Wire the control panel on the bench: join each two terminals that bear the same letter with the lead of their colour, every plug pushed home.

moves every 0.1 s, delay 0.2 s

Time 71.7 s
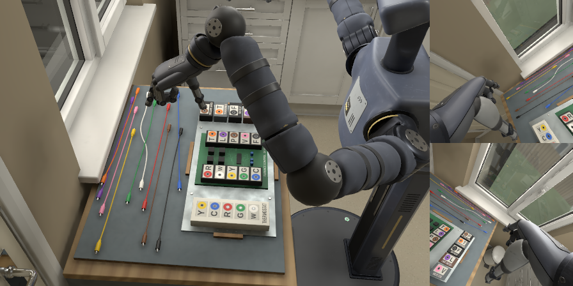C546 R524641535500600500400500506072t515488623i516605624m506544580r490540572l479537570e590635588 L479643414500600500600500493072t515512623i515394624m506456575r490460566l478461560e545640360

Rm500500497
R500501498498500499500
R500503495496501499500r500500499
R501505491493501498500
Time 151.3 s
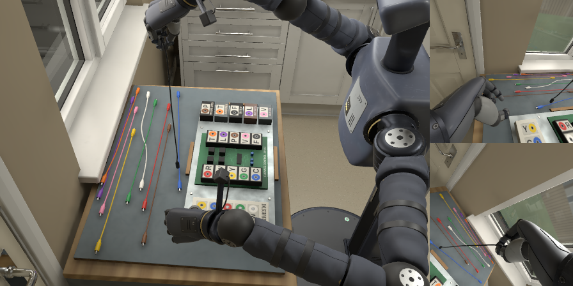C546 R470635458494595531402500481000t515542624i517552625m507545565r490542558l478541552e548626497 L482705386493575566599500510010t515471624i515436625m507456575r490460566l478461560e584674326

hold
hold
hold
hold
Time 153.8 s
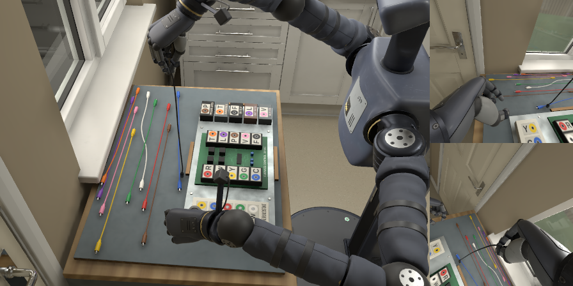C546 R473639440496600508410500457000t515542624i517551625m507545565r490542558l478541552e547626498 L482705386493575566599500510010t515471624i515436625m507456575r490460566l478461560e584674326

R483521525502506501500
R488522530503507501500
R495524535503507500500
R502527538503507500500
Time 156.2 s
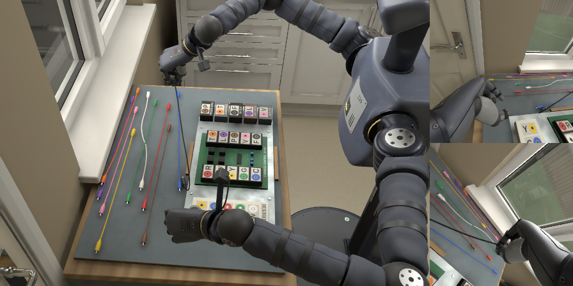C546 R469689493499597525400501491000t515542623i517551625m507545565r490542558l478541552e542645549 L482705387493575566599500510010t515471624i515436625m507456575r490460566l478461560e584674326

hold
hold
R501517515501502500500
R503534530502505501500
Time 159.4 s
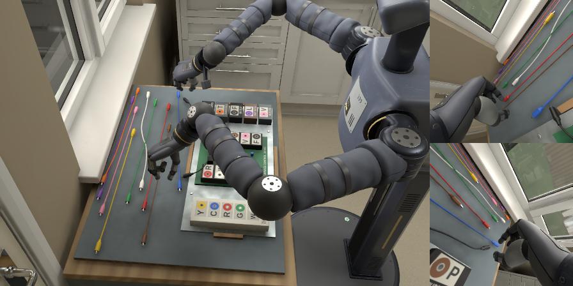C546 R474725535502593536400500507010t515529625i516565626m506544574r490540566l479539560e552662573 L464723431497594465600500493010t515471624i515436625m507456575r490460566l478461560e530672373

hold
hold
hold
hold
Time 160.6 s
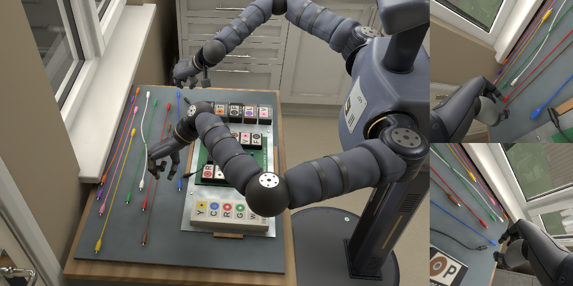C546 R474724535502593537400500507010t515529625i516565626m506544574r490540566l479539560e553662573 L464724431497593464600500493010t515471624i515436625m507456575r490460566l478461560e529672376

L501500501500504500500t500498500i500502500
L504500503499508500500t500494499i501506499m500500498r500500498l501500499
L506500504499513500500t500498500i500502500m500500499r500500499l501500500
L507500505500516500500t500494499i501506499m500500498r500500499l500500499e505497487
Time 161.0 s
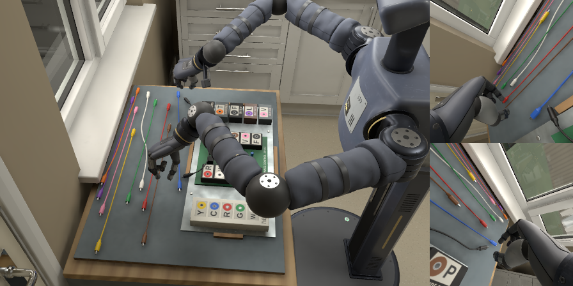C546 R474724535502593537400500507010t515529625i516565626m506544574r490540566l479539560e553662573 L464724432496593464599500489008t515470624i515437625m507456575r490460566l478461560e529672375

L508500505500518500500t500502501i500497501m500500501r500500501l500500501
L508500506500518501500
L508501506500518501500i499496501
L508501506500518500500
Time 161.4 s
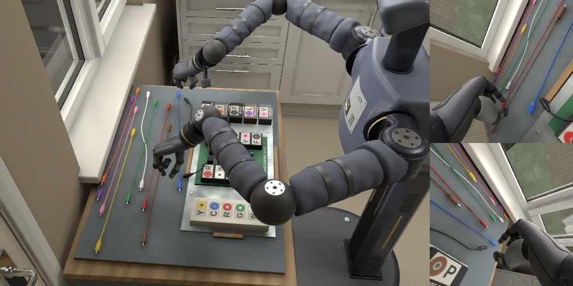C546 R474724535502593537400500507010t515529625i516565626m506544574r490540566l479539560e553662573 L467724434487593465594500465004t515467624i516440625m507456574r490460566l479461559e531671370

L508500506500518500500
L508500505500518500500
L508500505500518500500
L507500506500518500500e506497489
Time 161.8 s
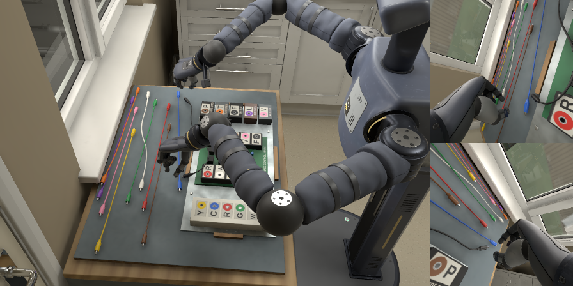C546 R474724535502593537400500507010t515529625i516565626m506544574r490540566l479539560e553662573 L470724437477592469581501441007t515469625i515437626m507456574r490460566l479461560e534672365

L507501505500518500500e506497490
L508500505500518500500e505498491
L508501505500517500500e505500492
L507501505500517500500e504499493
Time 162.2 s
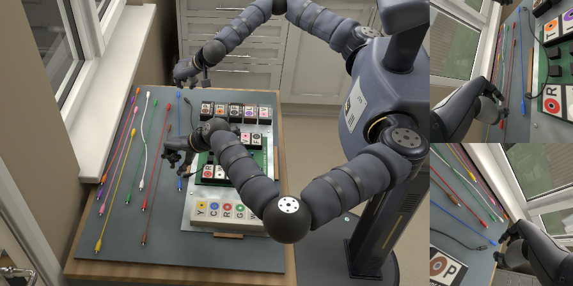C546 R474724535502593537400500507010t515529625i516565626m506544574r490540566l479539560e553662573 L473724440469592476562501421007t515469625i515437626m507456574r490460566l479461560e537671360

L507501505500518500500e504499494
L507500505500518501500e503498494
L508501505500518500500
L508501505499518500500
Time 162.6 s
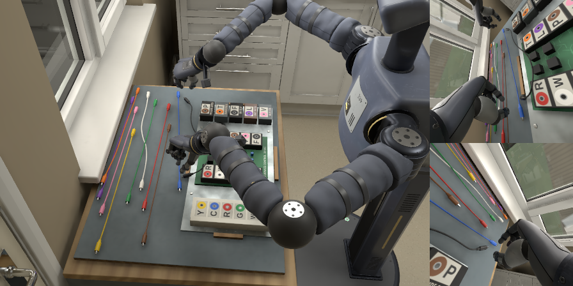C546 R474724535502593537400500507010t515529625i516565626m506544574r490540566l479539560e553661573 L476725442463592485539501408007t515469625i515437626m507456574r490460566l479461560e539671357

L507503504499518500500
L507506503500518500500
L506511501500518500500
L506514499500518501500
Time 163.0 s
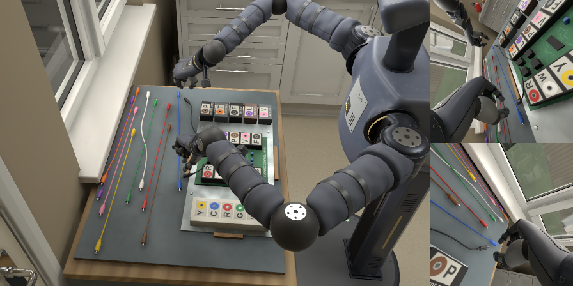C546 R474724535502593537400500507010t515529625i516565626m506544574r490540566l479539560e553661573 L479726445460592495513500401007t515469625i515437626m507456574r490460566l479461560e540671356

L505517498500514501500
L504517499500510500500
L502516500500506500500
L501514500
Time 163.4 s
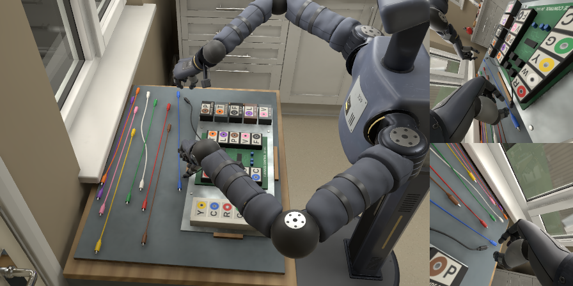C546 R474724535502593537400500507010t515529625i516565626m506544574r490540566l479539560e553661573 L482732445459591504490500401007t515469625i515437626m507456574r490460566l479461560e541676355

L500510500
L500506500
hold
hold
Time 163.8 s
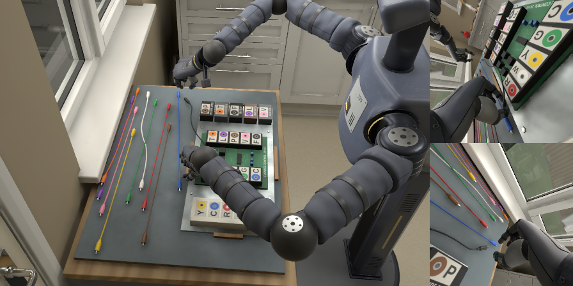C546 R474724535502593537400500507010t515529625i516565626m506544574r490540566l479539560e553661573 L482738445460591506486500401007t515469625i515437626m507456574r490460566l479461560e541680355

Lt500495500i501505500
Lt500494500i501506500
Lt500494500i501506500
Lt500498500
Lt500494498i501508497m500500499r500500499l500500499
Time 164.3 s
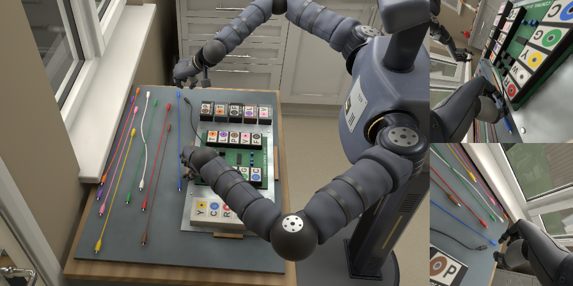C546 R474724535502593537400500507010t515529625i516565626m506544574r490540566l479539560e553661573 L482738445460591506486500401002t515466625i516440626m507456574r490460566l479461560e541680355

Lt501489496i502513495m500500497r500500497l500500497
Lt501485494i502515494l501500497
L500496500m500500497r500500497e499495500
L500491500t501485495m500500497r500500497l501499497e498492501
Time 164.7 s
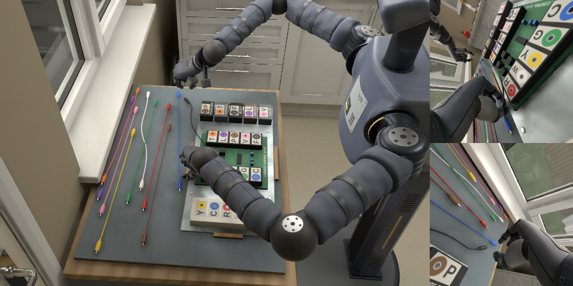C546 R474724535502593537400500507010t515529625i516565626m506544574r490540566l479539560e553661573 L482738445460591506486500401000t515465625i516442626m507456573r490460565l478461559e541680355

L500488500t502485495m500500497
L500489500m500500497r500500497l500500498
L500493500m500500497r500499497l500500498
hold
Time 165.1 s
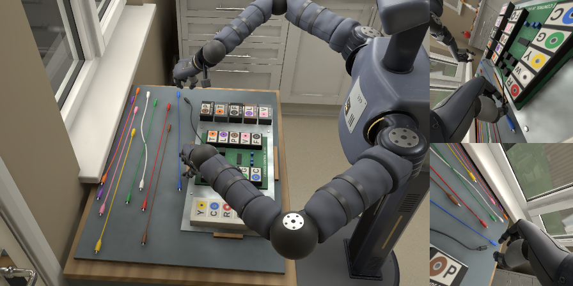C546 R474724535502593537400500507010t515529625i516565626m506544574r490540566l479539560e553661573 L482735445460591505486500401000t515464624i516443626m507456569r490460561l479460555e541677355

Lm500500497r500499498l500499498
hold
Lm500500497r500499498l500499498
L500498501499498501500
L499495501498494502500
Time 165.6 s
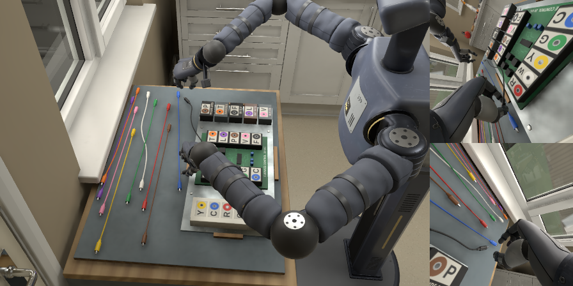C546 R474724535502593537400500507010t515529625i516565626m506544574r490540566l479539560e553661573 L482733445460591505486500401000t515464624i516443626m507456565r490459558l478459552e541677355

L497491502497490503500m500499499r499499499l500499500
L495489502497486504500
L494488503496484505500
L493489502496483505500
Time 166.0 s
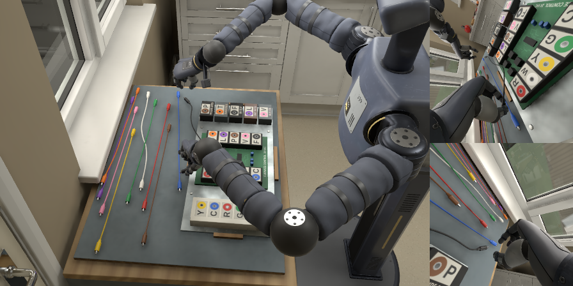C546 R474724535502593537400500507010t515529625i516565626m506544574r490540566l479539560e553661573 L481731445457590499495497400000t515464624i516443626m507456563r490458556l478459551e540674355

L493491500496482505500
L492494499496482506500
L492497498496482506500
L492499497496482506500
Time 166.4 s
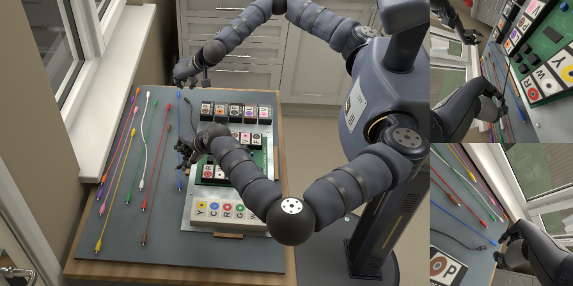C546 R474724535502593537400500507010t515529625i516565626m506544574r490540566l479539560e553661573 L478726445453586483520491402000t515463624i516443625m507455563r490458556l478458551e538670358

L491500497496482506500e491497515
Re499496498 L491500497496483505500e490498517
L491499497495483505500
L491500497495482505500
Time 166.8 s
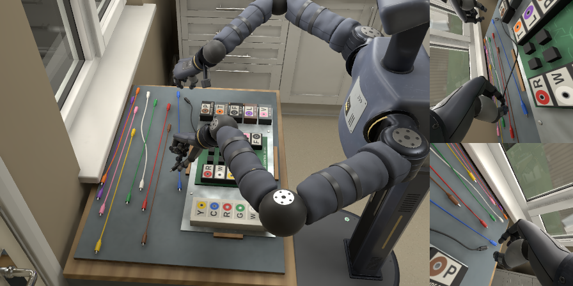C546 R474724535502593537400500507010t515529625i516565626m506544574r490540566l479539560e553662573 L474725443452581465546489412000t515463624i516443625m507455563r490458556l478458551e534670364

L491500496496482506500
L491500496496483506500
L491500497495483506500
L491501496495483505500
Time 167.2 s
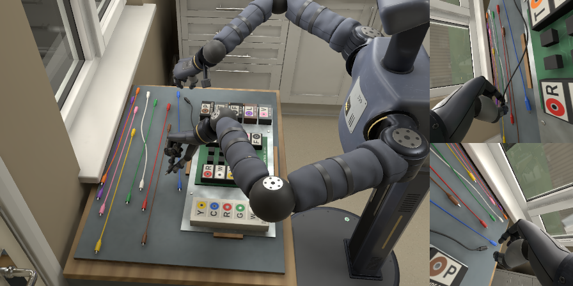C546 R474724535502593537400500507010t515529625i516565626m506544574r490540566l479539560e553660573 L470725441458574448569488428000t515463624i516443625m507455563r490458556l478458551e530671373

L491503495496483505500
L492506493496482506500e493504525
L493510491495482506500
L493513489495483505500
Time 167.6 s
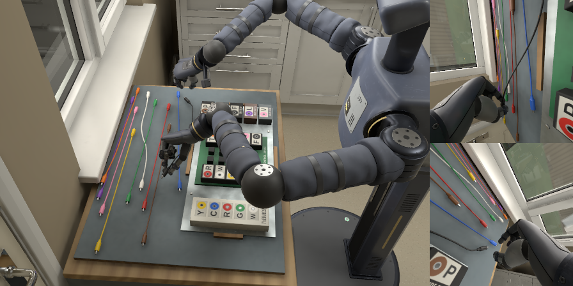C546 R474724535502593537400500507010t515529625i516565626m506544574r490540566l479539560e553660573 L467725438468568434586491449000t515463624i516443625m507455563r490458556l478458551e527672382

L493515488496484505500
L493515488496484505500
L495513488497487504500
L497512489497491503500
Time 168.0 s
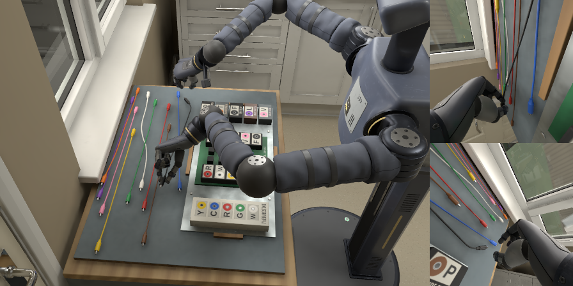C546 R474724535502593537400500507010t515529625i516565626m506544574r490540566l479539560e553660573 L464730433482561423596496474000t515463624i516443625m507455563r490458556l478458551e525677392

L498511490498495502500
L499509491
L499506493
L500504495
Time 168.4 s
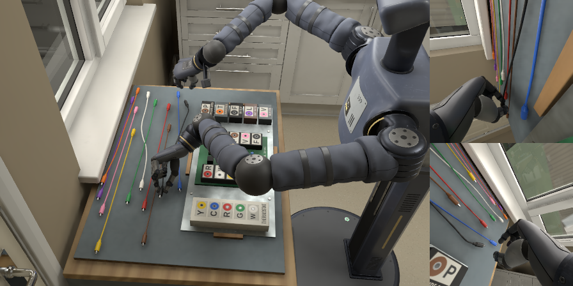C546 R474724535502593537400500507010t515529625i516565626m506544574r490540566l479539560e553660573 L463736428491557418599499489000t515463624i516443625m507455563r490458556l478458551e524681396

hold
hold
hold
hold
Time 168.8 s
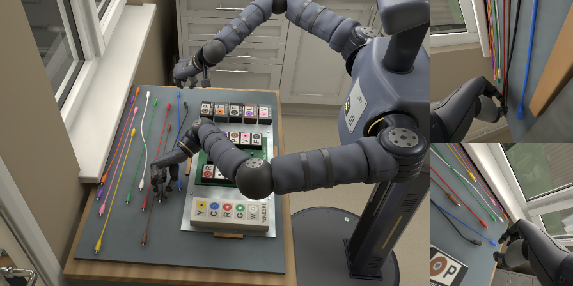C546 R474724535502593537400500507010t515529625i516565626m506544574r490540566l479539560e553660573 L462738426491557418599500489000t515463624i516443625m507455563r490458556l478458551e525682395

hold
L500503501
L500505502
L500506502
